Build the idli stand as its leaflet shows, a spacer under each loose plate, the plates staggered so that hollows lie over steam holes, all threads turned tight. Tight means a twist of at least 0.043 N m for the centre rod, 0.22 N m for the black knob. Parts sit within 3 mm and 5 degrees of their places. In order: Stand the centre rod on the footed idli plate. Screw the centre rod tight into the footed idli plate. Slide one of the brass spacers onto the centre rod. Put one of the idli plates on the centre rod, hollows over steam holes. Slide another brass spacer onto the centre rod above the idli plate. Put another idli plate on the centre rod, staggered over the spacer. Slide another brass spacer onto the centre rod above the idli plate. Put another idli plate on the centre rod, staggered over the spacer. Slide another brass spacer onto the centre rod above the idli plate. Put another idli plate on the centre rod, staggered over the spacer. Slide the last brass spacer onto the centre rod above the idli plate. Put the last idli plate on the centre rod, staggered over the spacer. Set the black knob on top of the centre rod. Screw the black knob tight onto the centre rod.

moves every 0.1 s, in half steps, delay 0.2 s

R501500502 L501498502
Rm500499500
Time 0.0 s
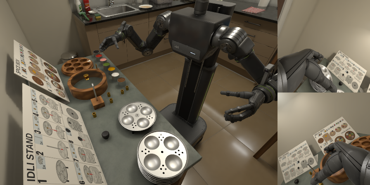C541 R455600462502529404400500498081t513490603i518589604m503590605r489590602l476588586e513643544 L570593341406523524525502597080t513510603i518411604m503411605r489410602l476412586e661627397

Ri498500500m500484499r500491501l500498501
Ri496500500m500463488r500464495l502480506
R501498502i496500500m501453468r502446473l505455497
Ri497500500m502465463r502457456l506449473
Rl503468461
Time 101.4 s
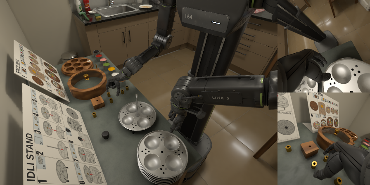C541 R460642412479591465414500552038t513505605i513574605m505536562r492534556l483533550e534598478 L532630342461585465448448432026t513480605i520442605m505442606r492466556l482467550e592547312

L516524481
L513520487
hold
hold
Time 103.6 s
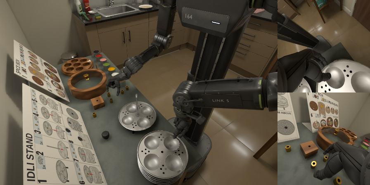C541 R461642413479591465414500552038t513505605i513574605m505536562r492534556l483533550e534597478 L536634338460584464437446444026t513480605i520442605m505442606r492466556l482467550e592548312

R492542484t500504500i500495500e473502486 L498528501
R491538485t500504500i500495500e467500492 L501526502
R493534488500498500500t500504500i500495500e469500495 L504522502
R495524491t500504500i500495500e478500495 L507514508
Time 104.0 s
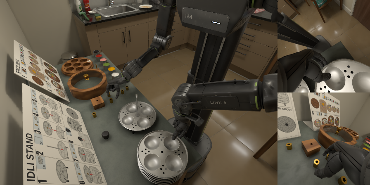C541 R460647410479591465415500552029t513510605i513567605m505536562r492534556l483533550e533598476 L535637338460584464437446444026t513480605i520442605m505442606r492466556l482467550e591549313

R498516497t500504500i500495500e487500494 L511508510
R499508498t500504500i500495500e492500495 L515502514
Rt500504500i500495500 L519500516
Rt500505500i500495500 L521500520
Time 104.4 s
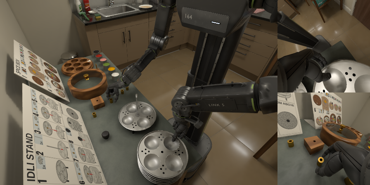C541 R458652409479591465414500551021t513514605i513561605m505536562r492534556l483533550e529598475 L536640339460584464437446444026t513480605i520442605m505442606r492466556l482467550e590550314

Rt500505500i500495500 L522500522
Rt500505500i500495500 L521500520t500498499
Rt500505500i500495500 L520500518
Rt499505500i500495500 L515500514
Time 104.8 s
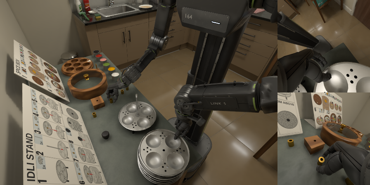C541 R458653408479591465414500551013t513520605i513555605m505536562r492534556l483533550e528598475 L539641341460584464437446444027t513481605i520442605m505442606r492466556l482467550e592551314

Rt499505500i500494500 L511500510t500497500
Rt500504499i500496499
Rt502510497i502489496m500500498r500500498l500500499 L505500504498500501500
Rt502517494i503483492m500500497l500500498 L500498500494500506500t500495499
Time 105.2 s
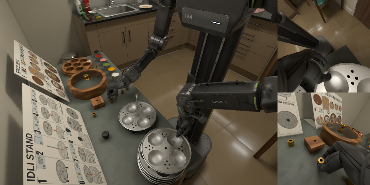C541 R458652408479591465414500551007t512524605i513551606m505536562r492534556l483533550e528598475 L541641343460584464438446444028t513482604i520442605m505442606r492466556l482467550e593551314

Rt502518494i503483493r500500497 L495498496489500513500
Rt502519494i503483493m500500497l500500498 L490498492485500518500t500495499
Rm500500497r500500498l501500498 L488498488482500520500
Rr500500498 L488496488482500520500
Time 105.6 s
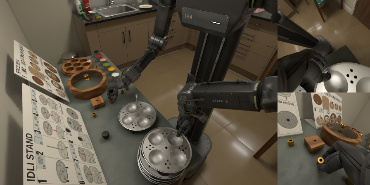C541 R458653409479591465414500551005t513525604i513549605m505536560r492534554l482533548e528598475 L541640343458582462439443445026t513480604i520442605m505442606r492466556l482467550e593551314

Rm500500497r500500498l500500498 L487496489482500520500t500501501
Lt500503501
Rm500500497r500500498l500500498 L496498498492500510500
hold
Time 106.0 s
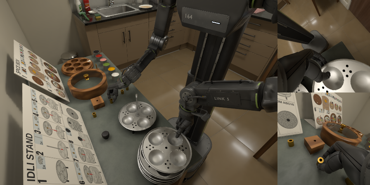C541 R458653408479591465414500551005t513525605i513549605m505537557r492533551l483533546e528598475 L539640341449573454446432451023t513477604i520442605m505442606r492466556l482467550e595552314

hold
Rm500501498r500501498l500501499 L501498502500500500500
hold
hold
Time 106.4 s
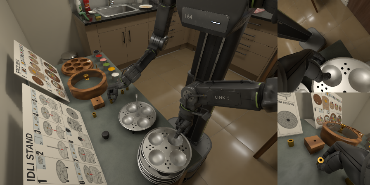C541 R458653408479591465414500551005t513525605i513549605m505537554r492533549l482533544e528598475 L538640340447569452449428454025t513480605i520442605m505442606r492466556l482467550e595553314

hold
Rt501514496i502487495r500501500
Rt501505499i501495499
Rt500499500i500501500r500499500
Rt500499500i500501500r500499500
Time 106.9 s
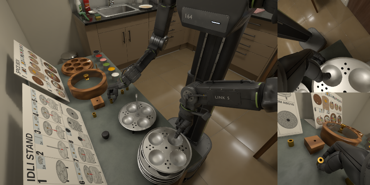C541 R458653408479591465414500551006t513525605i513549605m505538553r492534548l482534543e528598475 L538640340447570452448428453025t513480605i520442605m505442606r492466556l482467550e595553314

Rt500498500i500501500
Rt500498500i500502500
Rt500495500i500507500m500500502r500500501l500500501
Rt500493500i499510500r500499502l500500502
Rt500496500i499508500m500499506r500501504l500499502
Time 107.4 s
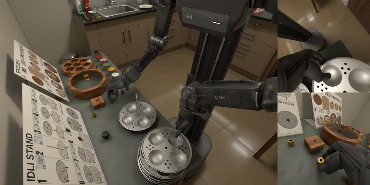C541 R458653408479591465414500551010t513522605i513552606m505538553r492534548l482534543e528598475 L538640340447570452448428453025t513480605i520442605m505442606r492466556l482467550e595553314

Rm500500505r500500504l500499505
Rm500500505r500499503
Rm500500504r499500502
Rm500500502r500500502
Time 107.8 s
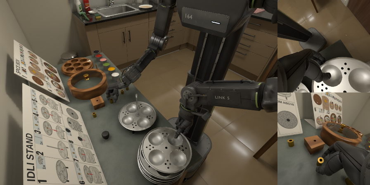C541 R458653408479591465414500551019t513517605i512561606m505537558r492534552l482533546e528598475 L538640340447570452448428453025t513480605i520442605m505442606r492466556l482467550e595553314

Rm500500502l500500501
hold
R500498500r500500501
hold
R501498497
R501498497
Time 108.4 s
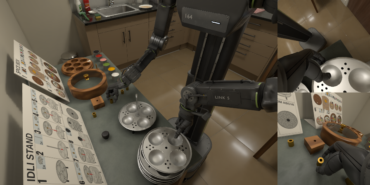C541 R458652408479591465414500551019t513517605i512562606m506537562r492533555l482533550e528598475 L538640340447570452448428453025t513480605i520442605m505442606r492466556l482467550e595553314

R501498497
hold
hold
hold
hold
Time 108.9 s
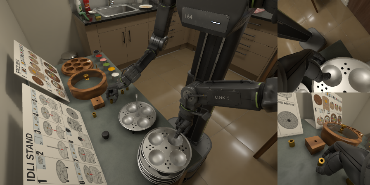C541 R458652408479591465414500551019t513517605i512562606m506537562r492533555l482533550e528598474 L538640340447570452448428453025t513480605i520442605m505442606r492466556l482467550e595553314

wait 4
Rt500506500i500493500
hold
Rt500506500i501493500
Rt500505500i501493500
Rt500505500i501493500
Rt500505500i501493500
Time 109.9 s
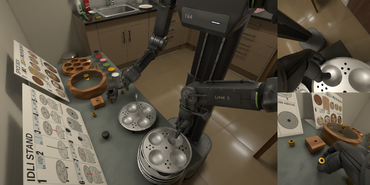C541 R458652408479591465414500551010t513523605i513554606m506537562r492533555l482533550e528598474 L538640340447570452448428453025t513480605i520442605m505442606r492466556l482467550e595553314

Rt500505499i501494498
Rt501512496i502487495m500500498r500501498l501500498
Rt502519493i503482492m500500497r500500497
Rt502519493
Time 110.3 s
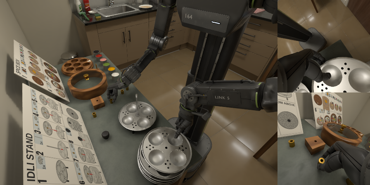C541 R458652408479591465414500551007t513525605i514551606m506537562r492533555l482533550e528598474 L538640340447570452448428453025t513480605i520442605m505442606r492466556l482467550e595553314

Rt501513496i501488496m500500497r500500498l500500498
Rt501507498i499492497r500500498
Rt502507498m500500497r500500498l500500498
Rr500500498l500500498
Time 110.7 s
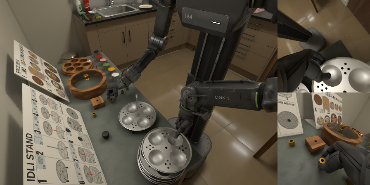C541 R458652408479591465414500551005t512526604i514551606m506537558r492534552l482533547e528598474 L538640340447570452448428453025t513480605i520442605m505442606r492466556l482467550e595553314

Rm500500497r499500498
hold
Ri501493498m500500498r500501499l500501499
hold
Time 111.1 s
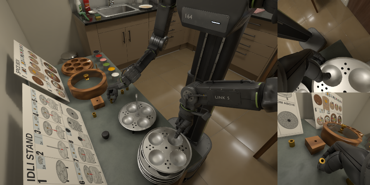C541 R458652408479591465414500551006t513525605i513550605m506537555r492533550l482533545e528598474 L538640340447570452448428453025t513480605i520442605m505442606r492466556l482467550e595553314

hold
Rr500501499l500501499
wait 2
Rt500504499i500496499
Rt500499500i500499500r500500501l500499501
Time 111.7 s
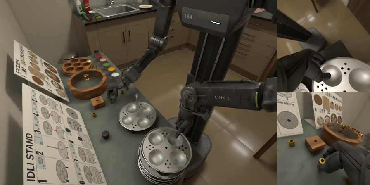C541 R458652408479591465414500551006t513525605i513551606m506537554r492535548l482535544e528598474 L538640340447570452448428453025t513480605i520442605m505442606r492466556l482467550e595553314

Ri500501500
Rt500499500i500502500
Rt500498500i500502500
Rt500497500i499503500
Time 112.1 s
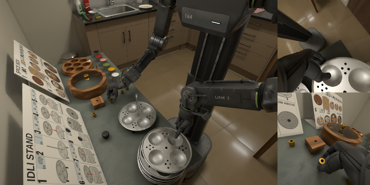C541 R458652408479591465414500551009t513523605i513552606m506537554r492535549l482534544e528598474 L538640340447570452448428453025t513480605i520442605m505442606r492466556l482467550e595553314

Rt500494500i500507500m500499502r500500502l500500501
Rt500496500m500498504r500500503
Rt500498500m500500506l500500501
Rm500500505r499500503l500500501
Rm500501504l500500501
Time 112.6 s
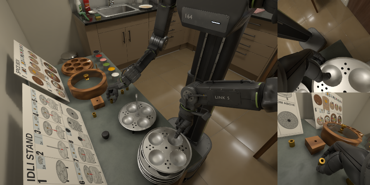C541 R458652408479591465414500551016t513519605i513558606m506536556r492535551l481534545e528598474 L538640340447570452448428453025t513480605i520442605m505442606r492466556l482467550e595553314

Rr500500502l500500501
Rm499500502l500500501
Rr500500501l501500501
R501498502l501500501
R502498503r500499501l500500501
R503498505l500500501
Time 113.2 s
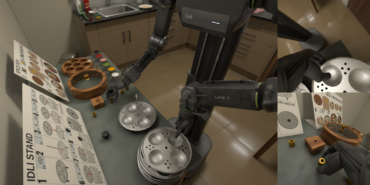C541 R458652408479591465414500551017t513518605i513560606m505536562r491535554l482534547e528598474 L538640340447570452448428453025t513480605i520442605m505442606r492466556l482467550e595553314

Rl500500501
hold
Rl500500501
hold
hold
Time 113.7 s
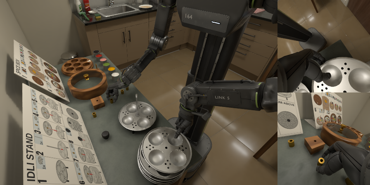C541 R458652408479591465414500551017t513518605i513560606m505536562r492534555l482534549e528598474 L538640340447570452448428453025t513480605i520442605m505442606r492466556l482467550e595553314

Rl501499501
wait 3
Rt500506500i500493500
hold
Rt500506500i500492500
Rt500505500i500492500
Rt500505500i501492500
Rt500503499i501494498
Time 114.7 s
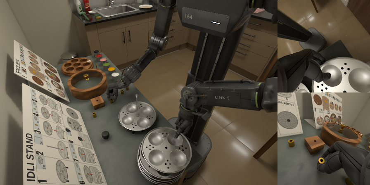C541 R458652408479591465414500551009t513524605i513553606m505536562r492534555l482533550e528598474 L538640340447570452448428453025t513480605i520442605m505442606r492466556l482467550e595553314

Rt501508497i502491496m500500498r500500498l500500498
Rt501510497i501491496m501500497
Rt501513497i501490497r500500497
Rt501509498i501493498m500500497l501500498
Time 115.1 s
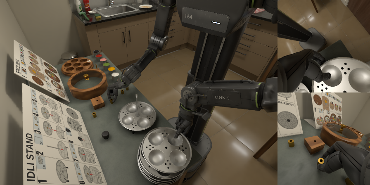C541 R458652408479591465414500551007t513524605i514550606m505536562r492534555l482533550e528598474 L538640340447570452448428453025t513480605i520442605m505442606r492466556l482467550e595553314

Rt500506499m500500497r500500498
Rr500501498l500501498
hold
Rt501508498
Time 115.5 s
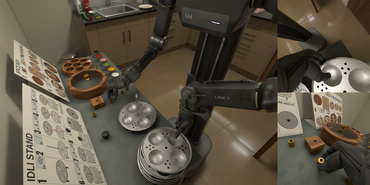C541 R458652408479591465414500551006t513525605i513551606m505536558r492534552l483533547e528598474 L538640340447570452448428453025t513480605i520442605m505442606r492466556l482467550e595553314

hold
hold
hold
hold
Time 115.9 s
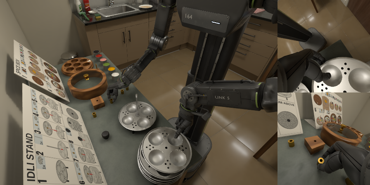C541 R458652408479591465414500551006t513524605i514550606m506536557r492535551l482534546e528598474 L538640340447570452448428453025t513480605i520442605m505442606r492466556l482467550e595553314

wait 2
Rt500504499i500497499
Rt499500500i500499500
Rt500499500i500501500
Rt500498500i500501500
Rt500498500i500502500
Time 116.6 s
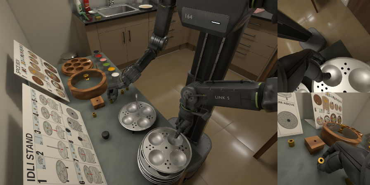C541 R458652408479591465414500551007t513524605i513551606m506536557r492535551l482534546e528598474 L538640340447570452448428453025t513480605i520442605m505442606r492466556l482467550e595553314

Rt500497500i500503500
Rt500495500i499507500m500500502r500500502l500500501
Rt500498499i499506499m500501503r500499502
Rr500499504l500500502
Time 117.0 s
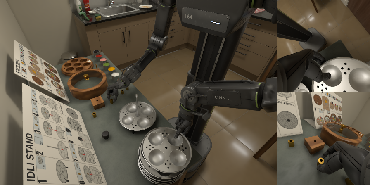C541 R458652408479591465414500551012t512521605i513554606m506536557r492535551l482534546e528598474 L538640340447570452448428453025t513480605i520442605m505442606r492466556l482467550e595553314

Rm500500502
Ri500499500m500500502
Ri500499500r500500501l500500501
Rm500500502l500500501
R502498499
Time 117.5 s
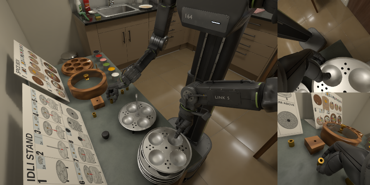C541 R458652408479591465414500551015t512520604i513558605m506537561r492534555l482534548e528598474 L538640340447570452448428453025t513480605i520442605m505442606r492466556l482467550e595553314

Rl501499502
hold
R500500500
hold
hold
R501498502
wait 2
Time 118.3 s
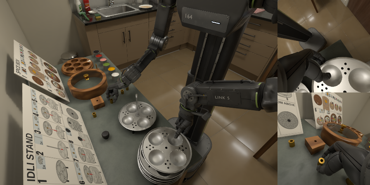C541 R458652408479591465414500551015t512520604i513558605m506537562r492533555l482533550e528598474 L538640340447570452448428453025t513480605i520442605m505442606r492466556l482467550e595553314

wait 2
Rt500504500i500495500
hold
Ri500495500
Rt500503500i500495500
Rt500503500i500495500
Rt500503500
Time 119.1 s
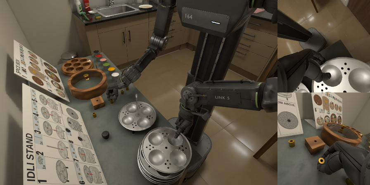C541 R458652408479591465414500551009t513523604i513554605m506537562r492533555l482533550e528598474 L538640340447570452448428453025t513480605i520442605m505442606r492466556l482467550e595553314

Ri501496498m500500499l500500499
Rt501507498i502492497m500500497r500500498l500500498
Ri501492497
Rt501509498m500500497r500500497l500500498
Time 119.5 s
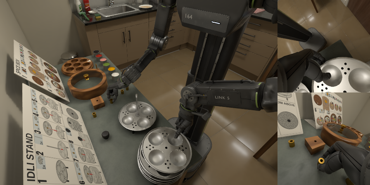C541 R458652408479591465414500551008t512524605i513551606m506537562r492533555l482533550e528598474 L538640340447570452448428453025t513480605i520442605m505442606r492466556l482467550e595553314

Rt501507498i501494498m500500497l500500498
Rt500504499i500496499r500500498
Rm500500498r500501498l500501498
hold
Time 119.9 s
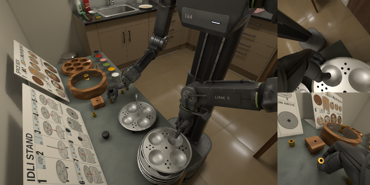C541 R458652408479591465414500551006t513525604i513551605m506537559r492533552l482533547e528598474 L538640340447570452448428453025t513480605i520442605m505442606r492466556l482467550e595553314

hold
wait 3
Lt500494500i500505500m500506500
L499500503500498500500
Lt500494500i500505500m500506500
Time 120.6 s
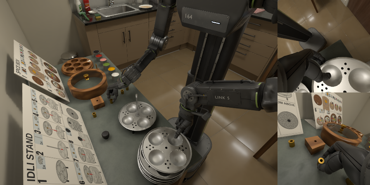C541 R458652408479591465414500551007t512524604i513551605m506537557r492534550l482534546e528598474 L538640340447570452448428453025t513480605i520442605m505442606r492466556l482467550e595553314

Lt500494500i500505500m500506500
R501496502 Lt500495500i500505500m500506500
R501490502 Lt500494500i500505500m500506500
R501486502 Lt500494500i500506500m500506500
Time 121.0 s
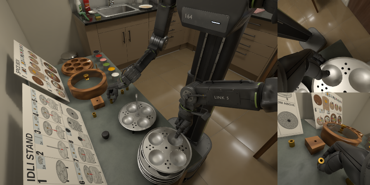C541 R458652408479591465414500551007t512524604i513551605m506537557r492534550l482534546e528598474 L537640341447570451449428453010t513472605i520449605m505450606r492466556l482467550e595553314

R501484502 Lt500494500i500506500m500501499
R501488502
Lt501489496i499505498m500507496r500500499l500500499
Lt502477489i497511495m499513494r500500497l500500498
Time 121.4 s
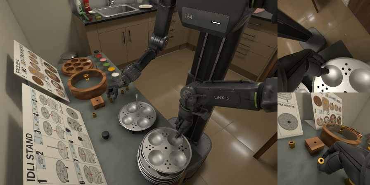C541 R458650408479591465414500551007t512524604i513551605m506537557r492534550l482534546e528598474 L538640341447570451449428453002t513467606i521453606m505453606r492466556l482467550e595553314

Lt504467480i496516491m499517491
Ll501500498
Lt505468481i497516492r500500498l501499498
Li499517492r500500498
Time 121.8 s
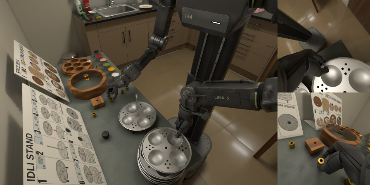C541 R458650408479591465414500551007t512524604i513551605m506537557r492534550l482534546e528598475 L537640340447570451449428453000t512465604i518455605m504456605r492466553l482467548e595553314

Lr500500498l500500498
hold
Lt504469481i496516492m500515491r500500498l500500498
hold
hold
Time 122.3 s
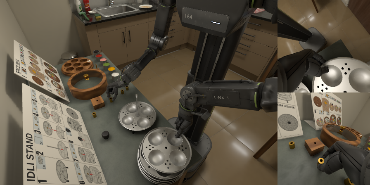C541 R458650408479591465414500551007t512524604i513551605m506537557r492534550l482534546e528598475 L537640341447570451449428453000t513465604i520455605m504456605r492466550l482467545e595553314

R501496502t502505499 Lr500499498l500499498
R501494502i501495499
hold
Rt500505499
Lt503469482r500499499
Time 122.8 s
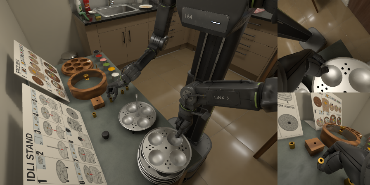C541 R458649408479591465414500551007t513524604i513551605m506537557r492534550l482534546e528598475 L537640341447570451449428453000t513465604i519455605m504456605r492465548l482466543e595553314

hold
hold
hold
hold
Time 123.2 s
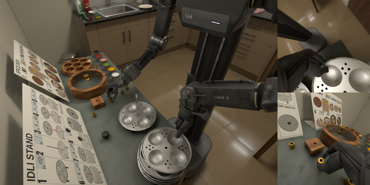C541 R458649408479591465414500551007t513524604i513551606m506537557r492534550l482534546e528598475 L537640341447570451449428453000t513465604i519455605m504456605r492465547l482465543e595553314

hold
hold
Lr500503502
hold
Lr500503502
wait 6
R503492501 L503498501494500506500
R503486501 L504496502489500513500
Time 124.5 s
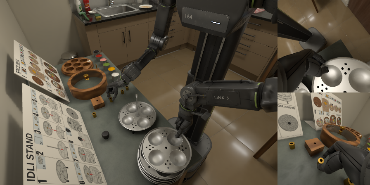C541 R458649408479591465414500551007t513524604i513551606m506537557r492534550l482534546e528598475 L537640341447570451449428453000t513465604i519455605m504456605r492468549l482465543e595553314

R501474502 L505494504484500519500
R501464502 L505492504481498523500
R500450500 L503490505479498524500
R502442499 L504488502478500525500
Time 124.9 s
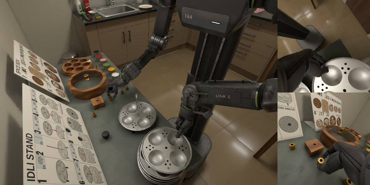C541 R458647408479591465414500551007t513524604i513551606m506537557r492534550l482534546e529598475 L538639340443563448454422457000t513465604i519455605m504456605r492468549l482465543e596554314

R507436496500496500500e516502492 L505486504478500522500
R514438492500492500500 L504480502480500521500
R520446486500484500500 L503474505484500516500
R523454484500478500500t500506498 L502466503488500514500
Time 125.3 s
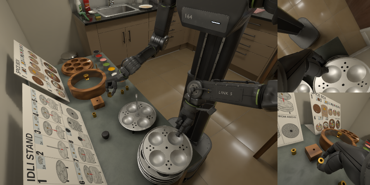C541 R459638407480592465414500550007t513524604i513551606m506537557r492534550l482534546e529598475 L538637340436549441464413467000t513465604i519455605m504457604r492468549l482465543e599557315

R523462484500472500500t500505499e505498513 L502460503490500511500
R522466482498470501500e514500508 L501454502
R522468482498470501500e510498508 L501452502
R524468481498470501500 L503452501497500502500
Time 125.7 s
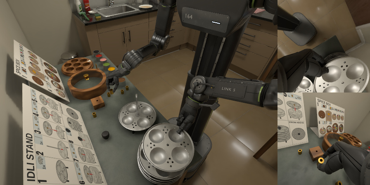C541 R462631405484592463408500540007t513525604i513551606m506537557r492534550l482534546e531598476 L538632341433541438470409472000t513465604i519455605m504457604r492468549l482465543e601558315

R525470480500470500500 L501464502
R525470480500470500500
R525472480500470500500
R524472481500470500500
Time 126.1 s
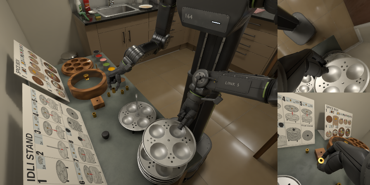C541 R466626401490591461403500524007t513525604i513551606m506537557r492534550l482534546e532597478 L538625341432539438471408473000t513465604i519455605m504457604r492468549l482465543e602555314

R525472480500470500500
R525472480499470498500
R525472480499470498500
R525474480497468499500
